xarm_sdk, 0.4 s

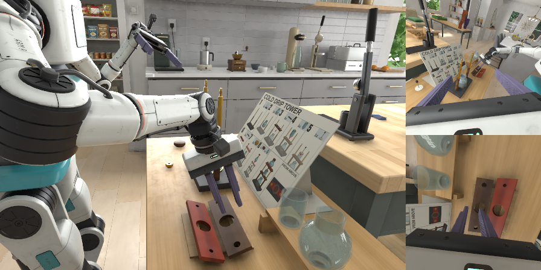R 473 -334 75, 34 -4 -94, -94 7 -34, 32. L 404 176 387, 26 -89 -37, -83 -41 39, 128. Base. Camera 246 -810 448, 29 89 -35, 95 -30 3
right.set_servo_cartesian([472.8, -334.5, 75.2, -160.1, -0.9, -94.9])
right.set_gripper_position(212)
left.set_servo_cartesian([403.8, 176.0, 386.8, 134.1, -57.4, -22.8])
left.set_gripper_position(850)
base.move(0.0, 0.0, 0.0)

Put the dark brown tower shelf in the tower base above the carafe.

right.set_servo_cartesian([476.1, -335.0, 66.9, -160.1, -0.7, -95.2])
left.set_servo_cartesian([403.5, 176.0, 386.7, 134.0, -57.4, -22.8])
base.move(-0.1, 0.0, 0.0)
